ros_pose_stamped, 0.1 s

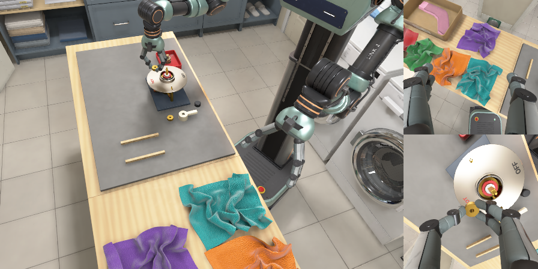R 459 -416 165, 1 0 -100, -55 83 -1, 14, tips 0 -16 145, 12 15 146, -12 15 146. L 603 239 349, 58 0 -82, 0 -100 0, 126, tips 0 75 145, 12 -74 147, -12 -74 147. Base. Camera 1025 380 933, -47 -41 -78, -72 69 7
right_pose: {position: {x: 0.4585, y: -0.4157, z: 0.1650}, orientation: {x: -0.287, y: 0.958, z: -0.002, w: 0.002}}
right_gripper: {position: 0.0138}
right_thumb: {thumb_x: 0.0000, thumb_y: -0.0158, thumb_z: 0.1446}
right_index: {index_x: 0.0115, index_y: 0.0151, index_z: 0.1462}
right_middle: {middle_x: -0.0115, middle_y: 0.0152, middle_z: 0.1461}
left_pose: {position: {x: 0.6034, y: 0.2390, z: 0.3488}, orientation: {x: -0.953, y: 0.000, z: -0.304, w: 0.000}}
left_gripper: {position: 0.1261}
left_thumb: {thumb_x: 0.0000, thumb_y: 0.0751, thumb_z: 0.1454}
left_index: {index_x: 0.0115, index_y: -0.0741, index_z: 0.1465}
left_middle: {middle_x: -0.0115, middle_y: -0.0741, middle_z: 0.1465}
base: {forward: 0.0000, left: 0.0000, turn_left: 0.000}

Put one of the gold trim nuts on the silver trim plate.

right_pose: {position: {x: 0.4208, y: -0.4387, z: 0.1648}, orientation: {x: -0.457, y: 0.889, z: -0.001, w: 0.003}}
right_gripper: {position: 0.0005}
right_thumb: {thumb_x: 0.0000, thumb_y: 0.0036, thumb_z: 0.1354}
right_index: {index_x: 0.0115, index_y: -0.0014, index_z: 0.1395}
right_middle: {middle_x: -0.0115, middle_y: -0.0012, middle_z: 0.1394}
left_pose: {position: {x: 0.6032, y: 0.2388, z: 0.3490}, orientation: {x: -0.953, y: 0.000, z: -0.304, w: 0.001}}
base: {forward: 0.0000, left: 0.0001, turn_left: 0.000}
